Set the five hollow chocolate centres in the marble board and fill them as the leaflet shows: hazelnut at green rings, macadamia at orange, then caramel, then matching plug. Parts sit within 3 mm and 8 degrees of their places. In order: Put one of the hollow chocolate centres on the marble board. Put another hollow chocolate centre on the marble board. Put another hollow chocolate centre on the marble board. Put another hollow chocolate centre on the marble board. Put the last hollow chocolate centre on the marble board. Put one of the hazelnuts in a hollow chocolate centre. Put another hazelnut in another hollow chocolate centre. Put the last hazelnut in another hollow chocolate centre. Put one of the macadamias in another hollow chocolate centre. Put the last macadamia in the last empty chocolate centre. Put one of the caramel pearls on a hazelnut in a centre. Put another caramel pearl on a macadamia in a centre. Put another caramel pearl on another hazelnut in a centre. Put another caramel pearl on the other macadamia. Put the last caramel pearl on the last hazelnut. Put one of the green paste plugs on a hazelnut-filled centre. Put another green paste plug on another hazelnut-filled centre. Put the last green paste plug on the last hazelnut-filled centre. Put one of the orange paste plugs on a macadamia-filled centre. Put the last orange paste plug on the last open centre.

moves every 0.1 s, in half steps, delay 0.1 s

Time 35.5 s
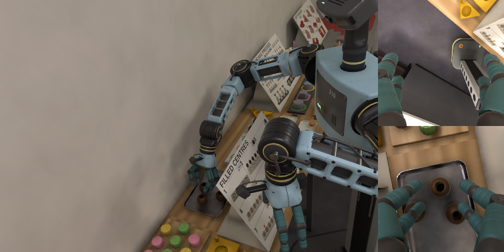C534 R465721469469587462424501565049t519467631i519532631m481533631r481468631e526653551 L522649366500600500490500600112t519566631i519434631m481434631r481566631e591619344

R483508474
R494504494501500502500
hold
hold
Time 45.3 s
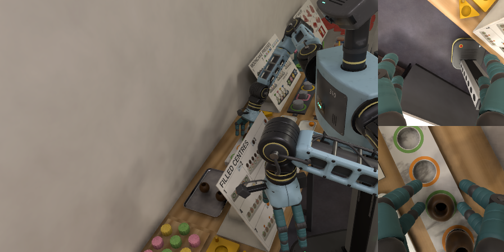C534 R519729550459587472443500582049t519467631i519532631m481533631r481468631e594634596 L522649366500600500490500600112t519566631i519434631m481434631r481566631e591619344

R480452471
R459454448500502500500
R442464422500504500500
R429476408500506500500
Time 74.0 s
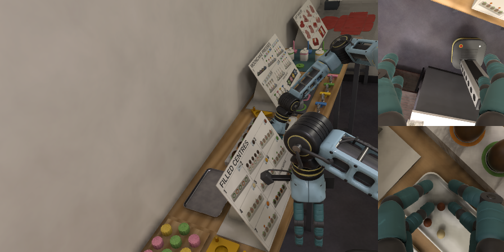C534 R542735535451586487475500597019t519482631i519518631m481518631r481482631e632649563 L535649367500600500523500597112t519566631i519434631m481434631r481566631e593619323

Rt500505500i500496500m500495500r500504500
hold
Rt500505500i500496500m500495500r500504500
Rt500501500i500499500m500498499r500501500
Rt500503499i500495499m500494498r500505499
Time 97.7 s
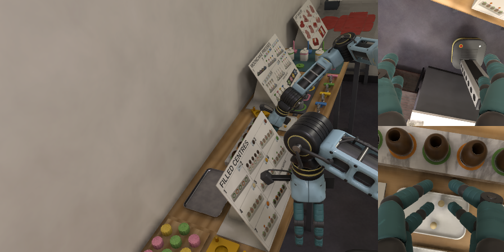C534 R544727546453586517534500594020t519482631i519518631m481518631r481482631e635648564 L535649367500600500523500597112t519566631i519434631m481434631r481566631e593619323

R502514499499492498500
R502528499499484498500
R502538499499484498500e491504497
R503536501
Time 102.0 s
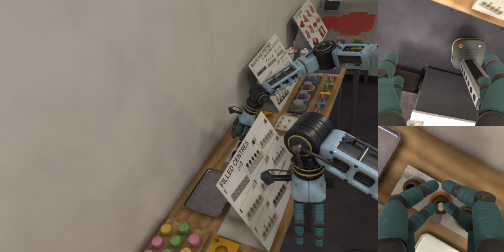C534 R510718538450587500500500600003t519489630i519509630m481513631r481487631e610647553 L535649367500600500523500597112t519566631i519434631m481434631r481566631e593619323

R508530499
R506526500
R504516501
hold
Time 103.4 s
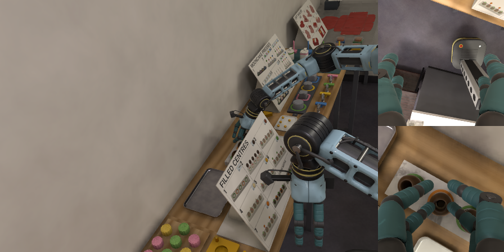C534 R511723538450587500500500600019t519482631i519517631m481518631r481482631e610649553 L535649367500600500523500597112t519566631i519434631m481434631r481566631e593619323

hold
hold
R513488500500502500500
R528478501500504500500
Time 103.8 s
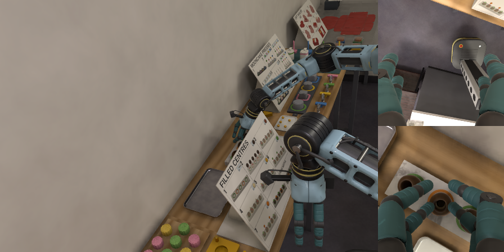C534 R511723538450587500501500600019t519482631i519518631m481518631r481482631e610649553 L535649367500600500523500597112t519566631i519434631m481434631r481566631e593619323

R555474501500508500500
R580478500500512500500
R602486502500516500500
R617492503500520500500
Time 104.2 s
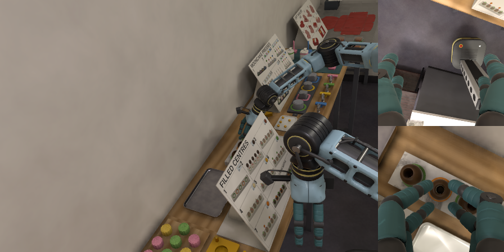C534 R522719539450586504507500600019t519482631i519518631m481518631r481482631e619646559 L535649367500600500523500597112t519566631i519434631m481434631r481566631e593619323

R623500503500524500500
R625506500500526500500
R618516500499524498500
R608526500499520498500
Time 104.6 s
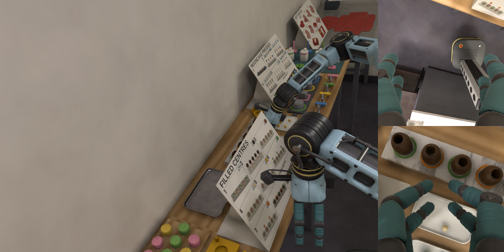C534 R542720539450586511520500598019t519482631i519518631m481518631r481482631e634645565 L535649367500600500523500597112t519566631i519434631m481434631r481566631e593619324

R578538501499514498500
R549544501499510498500
R523534501
R510520499
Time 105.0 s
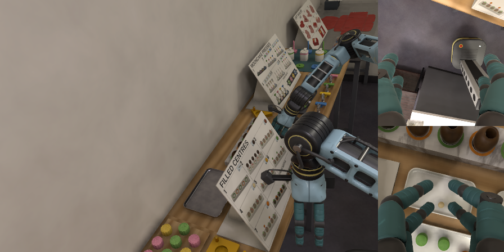C534 R552726539452586514527500596019t519482631i519518631m481518631r481482631e640647565 L535649367500600500523500597112t519566631i519434631m481434631r481566631e593619324

hold
hold
hold
R502512499
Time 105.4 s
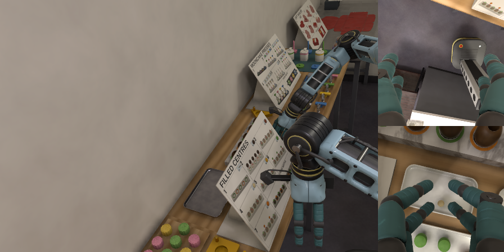C534 R552727539452587514527500596019t519482631i519518631m481518631r481482631e640647565 L535649367500600500523500597112t519566631i519434631m481434631r481566631e593619324

R500526500e487502498
R500536500
R502536499498498501500
R503530501
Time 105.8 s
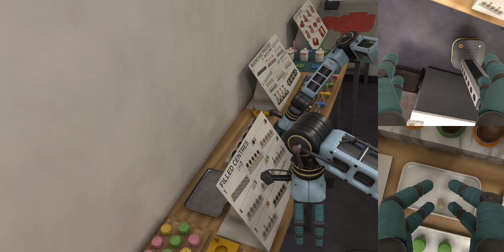C534 R552732539452587514527500596019t519482631i519518631m481518631r481482631e637648565 L535649367500600500523500597112t519566631i519434631m481434631r481566631e593619324

R504524501
R504516499500500500500
R502508499
hold
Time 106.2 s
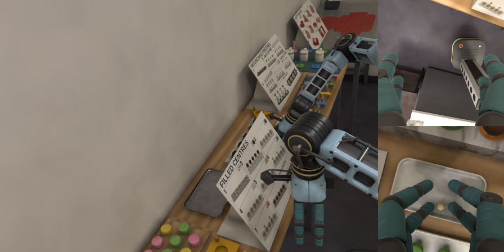C534 R552735539452587513526500596019t519482631i519518631m481518631r481482631e637649564 L535649367500600500523500597112t519566631i519434631m481434631r481566631e593619324

hold
hold
Rt500504500i500496500m500496500r500504500
hold
Rt500504500i500496500
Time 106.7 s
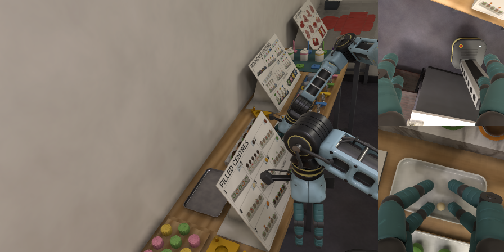C534 R552735539452587513527500596014t519485631i519515631m481516631r481484631e637649564 L535649367500600500523500597112t519566631i519434631m481434631r481566631e593619324

Rt500503500i500497500m500496500r500504500
Rt500502499i500496499m500497499r500504499
Rt500501500i500499500m500498500r500502500
Rt500502499i500497499m500497499r500503499
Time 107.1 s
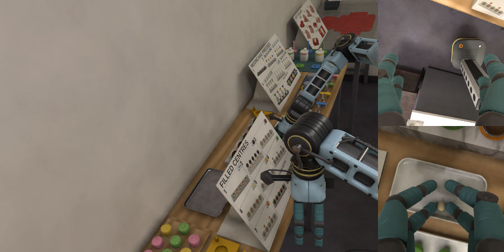C534 R552735539452587513527500596008t519488630i519512630m481514631r481487631e637649564 L535649367500600500523500597112t519566631i519434631m481434631r481566631e593619324

Ri500497499r500504499
Rm500496499
Rt500501500
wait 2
R502480499
R503458501
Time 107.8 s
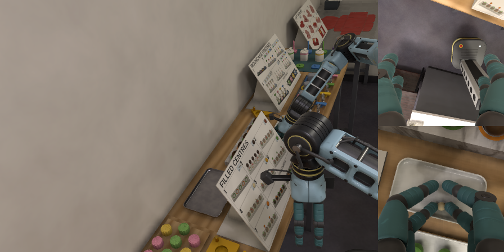C534 R552735539452587513527500596003t519490630i519509630m481513631r481488631e637649565 L535649367500600500523500597112t519566631i519434631m481434631r481566631e593619324

R496430508
R487416517
R463420542
R442438566
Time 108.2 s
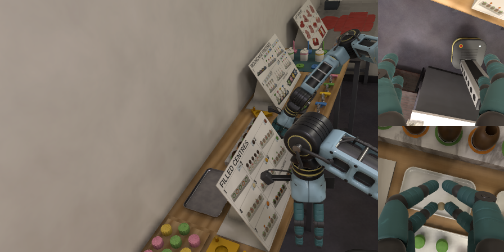C534 R550723542452587513527500596003t519490630i519509630m481513631r481488631e640645566 L535649367500600500523500597112t519566631i519434631m481434631r481566631e593619324

R426462586
R420480594
R418488595501500502500
R424494589
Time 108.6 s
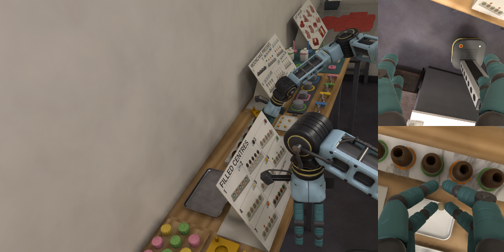C534 R537718556452587513526500596003t519490630i519509630m481513631r481488631e634644565 L535649367500600500523500597112t519566631i519434631m481434631r481566631e593619324

R435496577e446500484
R451496561
R468496538
hold
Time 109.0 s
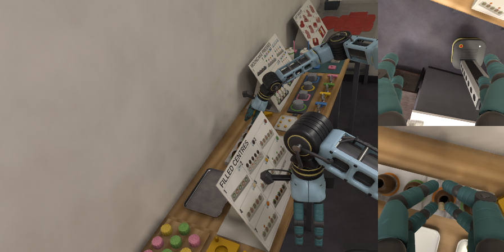C534 R528718567452587513526501596003t519490630i519509630m481513631r481488631e627644562 L535649367500600500523500597112t519566631i519434631m481434631r481566631e593619323

hold
hold
hold
hold
R506514500
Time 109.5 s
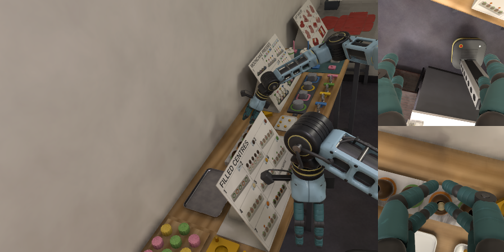C534 R527718568452587513526500596003t519490630i519509630m481513631r481488631e626644562 L535649367500600500523500597112t519566631i519434631m481434631r481566631e593619323

R508526499
R508530499
R506526498
R504516499
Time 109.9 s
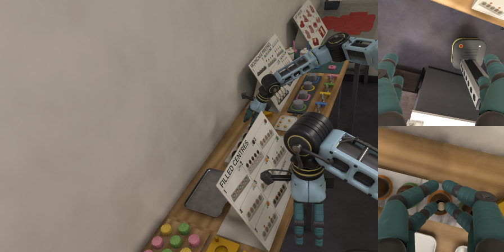C534 R528722568452587513526500596003t519490630i519509630m481513631r481488631e626646562 L535649367500600500523500597112t519566631i519434631m481434631r481566631e593619323

hold
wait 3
Rm500497499r500503499
Rt500497501i500504501m500501500r500499500
Rt500494501i500507501m500504500r500496500
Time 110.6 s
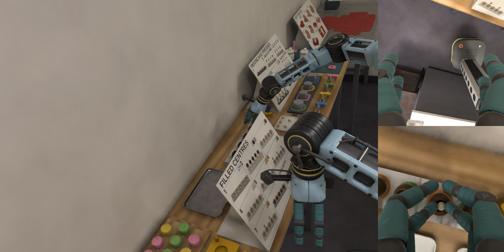C534 R528723568452587513526500596004t519489630i519510630m481513631r481487631e626646562 L535649367500600500523500597112t519566631i519434631m481434631r481566631e593619323

Rt500493501i500509501m500505500r500495500
Ri500506501r500495500
Rr500497500
hold
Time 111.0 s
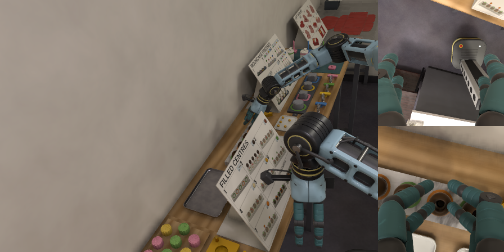C534 R528723568452587513526500596019t519482631i519517631m481518631r481482631e626646562 L535649367500600500523500597112t519566631i519434631m481434631r481566631e593619323

hold
hold
R511488501
R525476500
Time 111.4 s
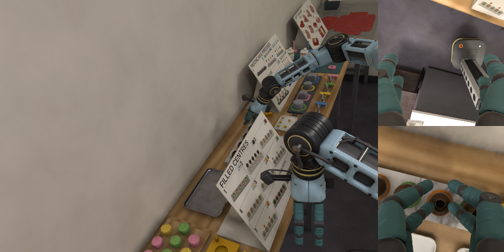C534 R528723568452587513526500596019t519482631i519517631m481518631r481482631e626646562 L535649367500600500523500597112t519566631i519434631m481434631r481566631e593619323

R551474502
R576478506
R597486507
R613492509500500500500
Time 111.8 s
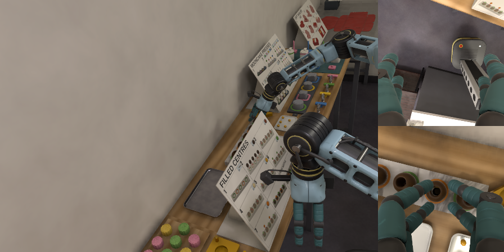C534 R538719569451586514527500596019t519482631i519517631m481518631r481482631e637644565 L535649367500600500523500597112t519566631i519434631m481434631r481566631e593619323

R621498508
R621504508
R614516506
R601526506
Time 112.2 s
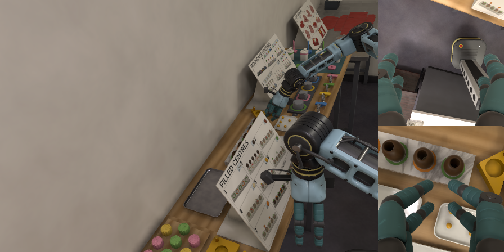C534 R558719570451586514527500596019t519482631i519517631m481518631r481482631e654641567 L535649367500600500523500597112t519566631i519434631m481434631r481566631e593619324

R573538503
R545544502
R521534499
hold
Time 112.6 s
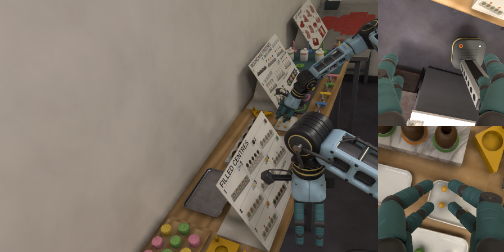C534 R567726571451586514527500596019t519482631i519517631m481518631r481482631e660640566 L535649367500600500523500597112t519566631i519434631m481434631r481566631e593619324

R504506499
hold
hold
hold
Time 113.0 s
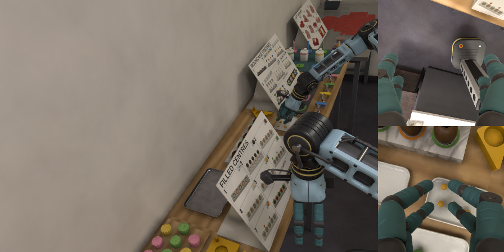C534 R567727570451586513527500596019t519482631i519517631m481518631r481482631e660640566 L535649367500600500523500597112t519566631i519434631m481434631r481566631e593619324

R502512499
R502526499
R502536499
R502538499
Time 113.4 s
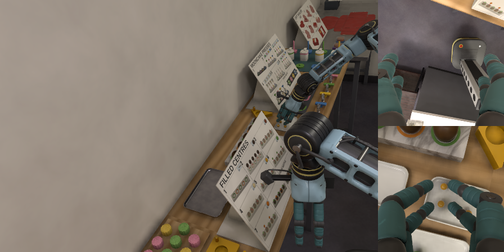C534 R567730570452586513527500596019t519482631i519517631m481518631r481482631e658641566 L535649367500600500523500597112t519566631i519434631m481434631r481566631e593619324

R502532499
R502524499
R504514499
hold
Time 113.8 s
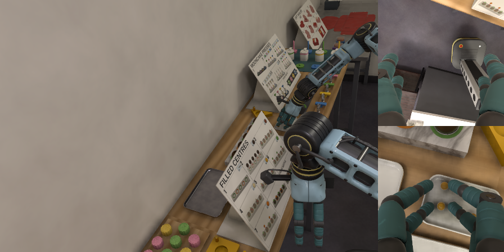C534 R567735571452586513527500596019t519482631i519517631m481518631r481482631e656642566 L535649367500600500523500597112t519566631i519434631m481434631r481566631e593619324

hold
R502500499
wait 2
Rt500505500i500495500m500496500r500504500
hold
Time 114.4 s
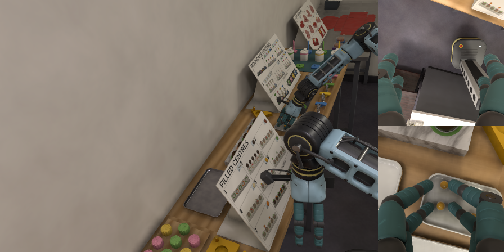C534 R567735571452586513527500596018t519483631i519517631m481518631r481482631e656642566 L535649367500600500523500597112t519566631i519434631m481434631r481566631e593619324

Rt500505500m500496500r500504500
Rt500501500i500499500m500499500r500501500
Rt500504499i500495499m500495499r500505499
hold
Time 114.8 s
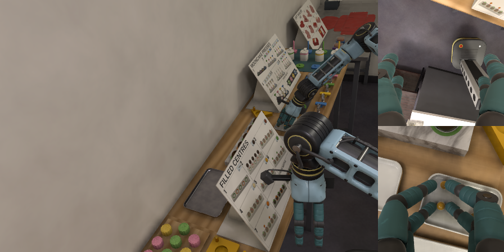C534 R567735571452586513527500596009t519488631i519513631m481514631r481486631e656642566 L535649367500600500523500597112t519566631i519434631m481434631r481566631e593619324

hold
Rt500498501i500502501m500499501r500501501
hold
Ri500503501
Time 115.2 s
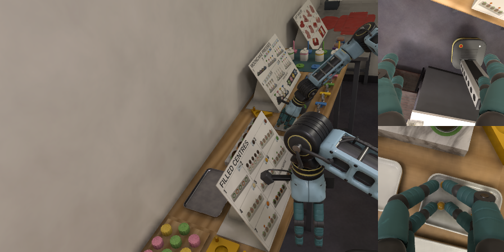C534 R567735571452586513527500596006t519489631i519511631m481513631r481487631e656642566 L535649367500600500523500597112t519566631i519434631m481434631r481566631e593619324

Rr500502500
hold
R500498500
R502482499m500498499r500502499
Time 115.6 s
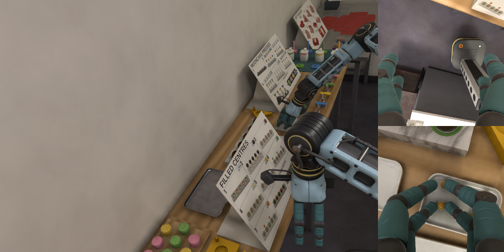C534 R567735570452586513527500596008t519488631i519512631m481513632r481487632e656642566 L535649367500600500523500597112t519566631i519434631m481434631r481566631e593619324

R499460498
R494432496500498500500m500497499r500503499
R485416486500494500500
R459422465500486500500r500503499
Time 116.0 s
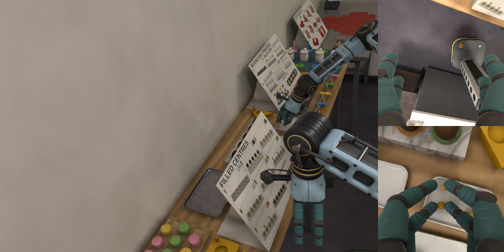C534 R566726570452586513526500597008t519488631i519512631m481513632r481487632e659640566 L535649367500600500523500597112t519566631i519434631m481434631r481566631e593619324

R432438447500478500500m500497499
R408460432500470500500
R399478424500464500500e410512503
R397490421500460500500
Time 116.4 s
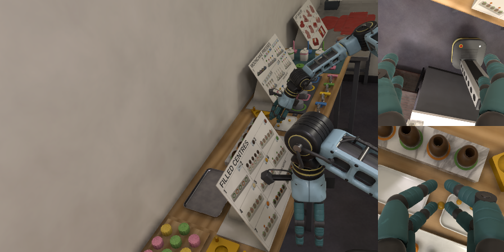C534 R553718560450587506511500599008t519488631i519512631m481513632r481487631e651642567 L535649367500600500523500597112t519566631i519434631m481434631r481566631e593619324

R397494421500458500500m500496499
R399496420500456500500
R399496420501456502500r500504499
R397496419501456502500m500496498r500504498
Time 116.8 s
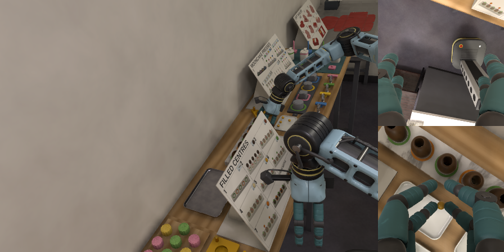C534 R536718547451587494486500599008t519488631i519512631m481513632r481487632e633644564 L535649367500600500523500597112t519566631i519434631m481434631r481566631e593619323

R397498419501458502500
R397498421501460502500
R399498420501462502500
R402498423499468503500
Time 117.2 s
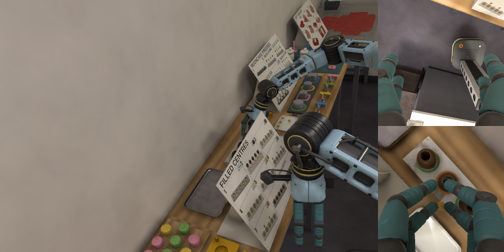C534 R518718534454587482463500593008t519488631i519512631m481512631r481487631e616647557 L535649367500600500523500597112t519566631i519434631m481434631r481566631e593619323

R408498427499474503500
R423500439500482500500
R440500453501490502500
R465500472r500505499
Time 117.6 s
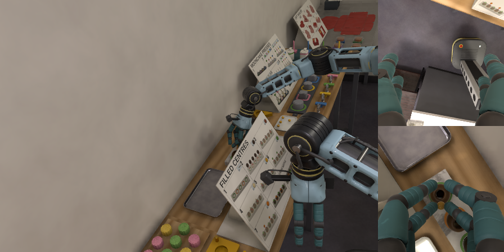C534 R504718523457587476452500588008t519488631i519512631m481512631r481487631e602650546 L535649367500600500523500597112t519566631i519434631m481434631r481566631e594619323

R485498486501498502500
R497498499
hold
R503500501m500495499
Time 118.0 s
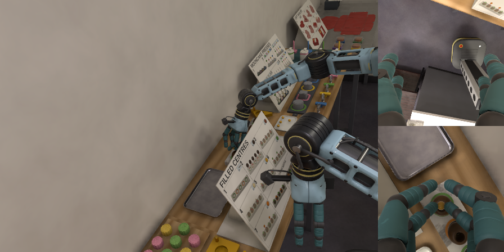C534 R502718521457587476451500587008t519488631i519512631m481513631r481488631e600651543 L535649367500600500523500597112t519566631i519434631m481434631r481566631e594619323

Rr500505498
hold
Rm500495498
hold
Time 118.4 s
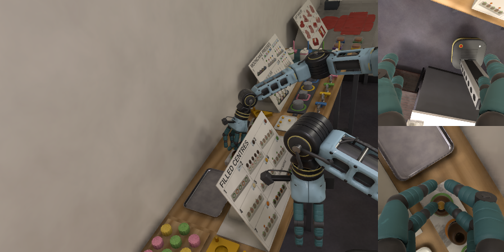C534 R502718521457587476451500587008t519488631i519512631m481513632r481488631e600651543 L535649367500600500523500597112t519566631i519434631m481434631r481566631e594619323

hold
R506510504
R510522505498500501500
R510528505
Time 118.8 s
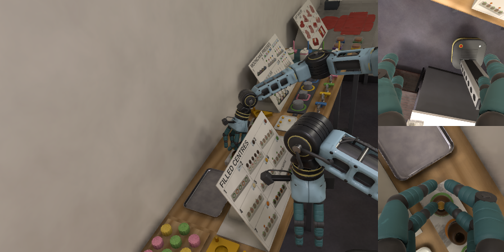C534 R502719521457587476451500587008t519488631i519512631m481512631r481488631e600651543 L535649367500600500523500597112t519566631i519434631m481434631r481566631e594619323

R508526504
R505518503
hold
Rm500494498
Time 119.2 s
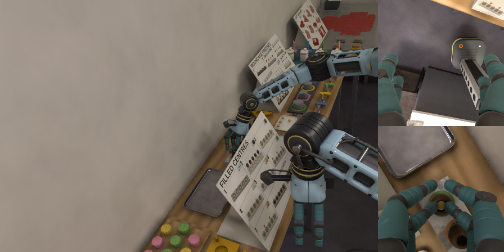C534 R503723522457587475451500587008t519488631i519512631m481512631r481488631e600653543 L535649367500600500523500597112t519566631i519434631m481434631r481566631e594619323

hold
Rr500505498
hold
Rt500494500i500506500m500501498r500498498
Rm500502498r500497498
Rm500503498r500496498
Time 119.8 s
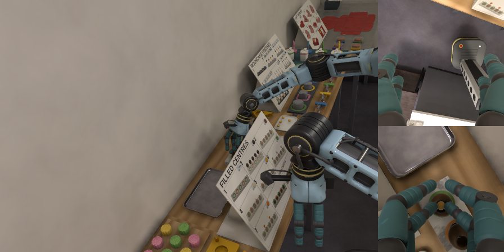C534 R503723522457587475451500587016t519484632i519516631m481513630r481486630e600653543 L535649367500600500523500597112t519566631i519434631m481434631r481566631e594619323

Rm500504500r500497499
Rm500504501r500497501
hold
hold
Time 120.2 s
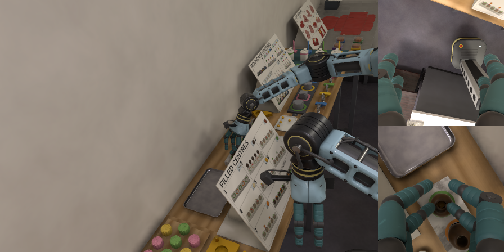C534 R503723522457587475451500587020t519482631i519518631m481517630r481483630e600653543 L535649367500600500523500597112t519566631i519434631m481434631r481566631e594619323

Rm500501501
hold
hold
hold
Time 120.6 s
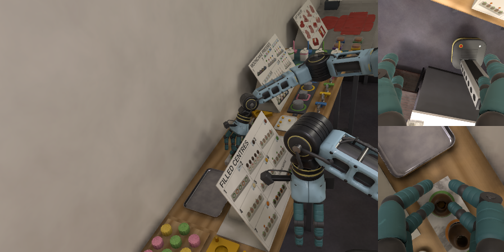C534 R503723522457587475451500587020t519482631i519518631m481518631r481482631e600653543 L535649367500600500523500597112t519566631i519434631m481434631r481566631e594619323

R513486508501502502500
R528476520
R552472542500506500500e545472552
R573478560500510500500
R593486574498516501500
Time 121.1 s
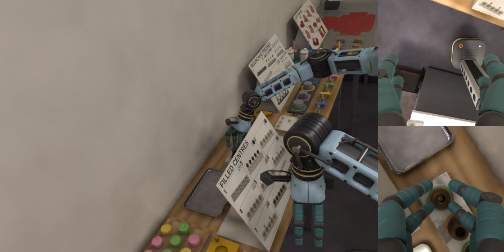C534 R507720526455586477453499588020t519482631i519518631m481518631r481482631e607650550 L535649367500600500523500597112t519566631i519434631m481434631r481566631e594619323

R603492581498518501500
R609496586497520499500
R609498586499522498500
R609500586499526498500
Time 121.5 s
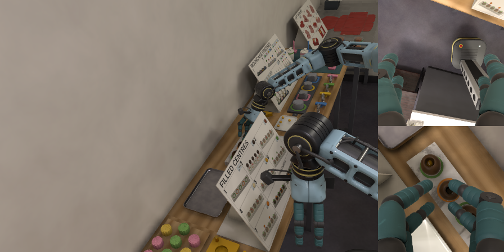C534 R524718539453586481462500593020t519482631i519518631m481518631r481482631e624646561 L535649367500600500523500597112t519566631i519434631m481434631r481566631e593619323

R609500586499526498500
R610500588499526498500
R610500588499526498500
R610500588499526498500
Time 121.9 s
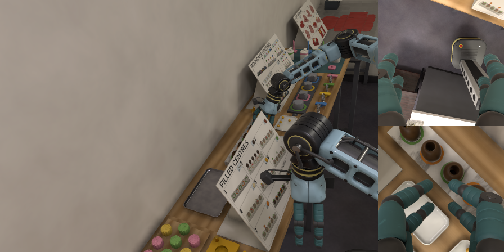C534 R541718553451586488476500597020t519482631i519518631m481518631r481482631e642643566 L535649367500600500523500597112t519566631i519434631m481434631r481566631e593619324

R608500588500526500500
R608502588500524500500
R607504586500524500500
R604512583500520500500
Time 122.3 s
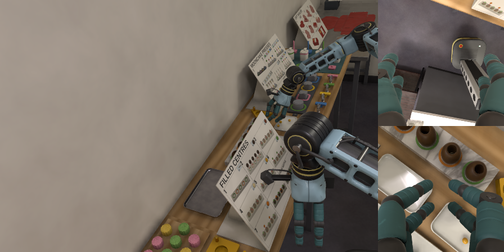C534 R559719568449586495491500600020t519482631i519518631m481518631r481482631e659640566 L535649367500600500523500597112t519566631i519434631m481434631r481566631e593619324

R595522576499516498500
R572536556501512497500
R546544535
R522536516
